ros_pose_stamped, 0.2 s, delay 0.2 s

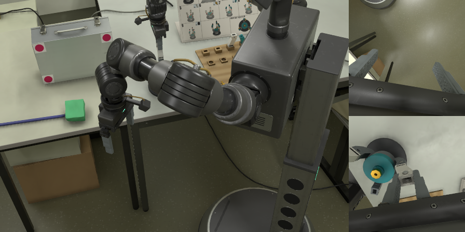R 632 -318 181, 0 0 -100, 63 -78 0, 26. L 359 455 483, 0 0 -100, 0 100 0, 110. Base. Camera -198 1213 1494, 31 -63 -71, -91 -42 -3
right_pose: {position: {x: 0.6321, y: -0.3177, z: 0.1810}, orientation: {x: 0.943, y: 0.334, z: -0.001, w: 0.001}}
right_gripper: {position: 0.0256}
left_pose: {position: {x: 0.3590, y: 0.4555, z: 0.4833}, orientation: {x: 0.000, y: -1.000, z: 0.000, w: 0.000}}
left_gripper: {position: 0.1100}
base: {forward: 0.0000, left: 0.0000, turn_left: 0.000}

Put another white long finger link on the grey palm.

right_pose: {position: {x: 0.6323, y: -0.3177, z: 0.1745}, orientation: {x: 0.943, y: 0.334, z: 0.000, w: 0.000}}
right_gripper: {position: 0.0007}
left_pose: {position: {x: 0.3589, y: 0.4553, z: 0.4834}, orientation: {x: 0.000, y: -1.000, z: 0.000, w: 0.000}}
